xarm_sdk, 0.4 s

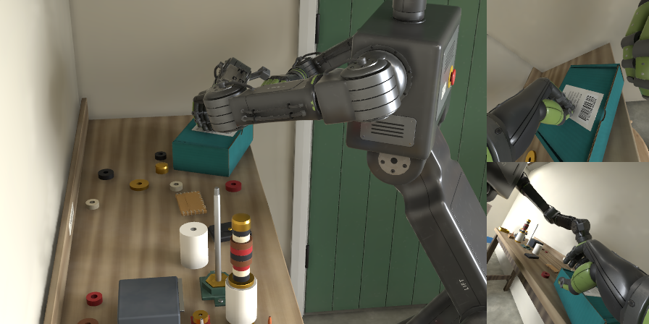R 382 -264 130, 2 78 -62, 21 61 77, 30, tips 15 24 124, 21 69 125, 4 69 125, -12 70 122, -28 72 109. L 530 -192 93, 7 -5 -100, -82 57 -9, 0, tips 13 -43 123, 20 -48 125, 4 -50 125, -13 -51 121, -27 -53 109. Base. Camera -233 1525 933, 33 -83 -45, -93 -37 0
right.set_servo_cartesian([382.0, -264.3, 129.6, 129.1, -9.0, 171.6])
right.set_gripper_position(263)
right.move_thumb(15.1, 24.3, 124.4)
right.move_index(21.4, 69.0, 125.2)
right.move_middle(3.7, 68.8, 125.1)
right.move_ring(-12.4, 69.5, 121.8)
right.move_little(-27.6, 71.6, 108.9)
left.set_servo_cartesian([530.3, -192.4, 93.0, -174.9, 0.0, -124.9])
left.set_gripper_position(0)
left.move_thumb(12.6, -42.9, 123.0)
left.move_index(20.3, -48.4, 124.8)
left.move_middle(4.4, -49.9, 124.9)
left.move_ring(-12.7, -50.8, 121.4)
left.move_little(-27.4, -53.2, 109.2)
base.move(0.0, 0.0, 0.0)

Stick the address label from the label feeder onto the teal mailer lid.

right.set_servo_cartesian([382.2, -264.6, 129.4, 129.1, -9.0, 171.6])
right.move_thumb(15.2, 24.2, 124.4)
right.move_index(21.4, 69.1, 125.1)
right.move_middle(3.7, 68.9, 125.0)
right.move_ring(-12.4, 69.6, 121.7)
right.move_little(-27.6, 71.8, 108.9)
left.set_servo_cartesian([547.5, -190.4, 104.5, -175.0, 0.1, -124.8])
left.move_thumb(16.9, -54.7, 118.3)
left.move_index(19.7, -42.5, 121.9)
left.move_middle(4.6, -46.9, 123.3)
left.move_little(-27.4, -53.4, 109.2)
base.move(0.0, -0.1, 0.0)
